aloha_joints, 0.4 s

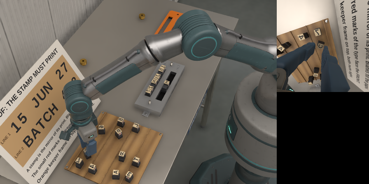R joints -20 53 67 0 60 164, 683 241 61, 0 0 -100, 60 -80 0, 24. Torso joints 180. Base. Camera 446 913 1129, 6 -65 -76, -100 -10 0
[-0.355, 0.930, 1.169, -0.004, 1.040, 2.854, 0.27, 0.180, 0.000, 0.000, 0.000]

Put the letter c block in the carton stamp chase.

[-0.352, 0.926, 1.176, -0.004, 1.037, 2.851, 0.27, 0.180, 0.000, 0.000, 0.000]
